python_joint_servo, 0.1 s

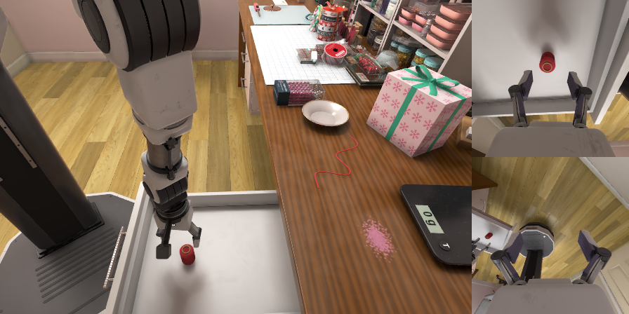R joints 119 0 68 0 -50 0, 680 -248 939, 0 0 -100, 0 -100 0, 96. L joints 86 4 102 -2 17 -44, 392 268 595, 2 -1 -100, -68 -73 -1, 64. Torso joints 670. Camera 727 167 1197, -56 45 -69, 62 78 1
right.servo_j([2.071, 0.000, 1.189, -0.001, -0.879, 0.001])
right.gripper.move(0.096)
left.servo_j([1.497, 0.063, 1.781, -0.042, 0.305, -0.772])
left.gripper.move(0.064)
torso.move(0.670)

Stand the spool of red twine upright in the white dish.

left.servo_j([1.497, 0.067, 1.754, -0.023, 0.260, -0.797])
